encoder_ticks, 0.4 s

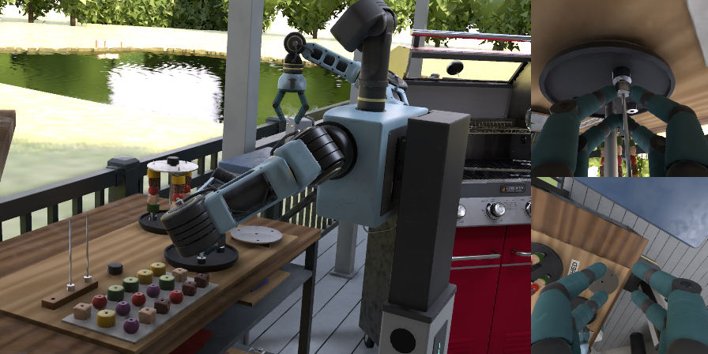R joints 122 68 -97 94 -76 112 -1, 442 -373 338, -1 0 -100, -88 -48 0, 27, tips 19 -22 131, 19 22 131, -19 22 131, -19 -22 131. L joints 46 53 -71 131 -143 67 127, 428 87 67, 46 -31 -83, 62 78 5, 11, tips 19 17 130, 19 -10 130, -19 -6 130, -19 4 130. Torso joints 744. Base. Camera -467 1403 639, 47 -85 -24, -87 -50 6
3442,2819,944,3115,1188,3325,2041,27,19,-22,131,19,22,131,-19,22,131,-19,-22,131,2571,2651,1240,3536,426,2815,3494,11,19,17,130,19,-10,130,-19,-6,130,-19,4,130,744,0,0,2048

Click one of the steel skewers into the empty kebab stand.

3441,2819,944,3114,1187,3325,2041,27,19,-22,131,19,22,131,-19,22,131,-19,-22,131,2566,2650,1238,3531,420,2808,3493,0,19,13,129,19,-3,127,-19,0,127,-19,-2,127,744,0,0,2048
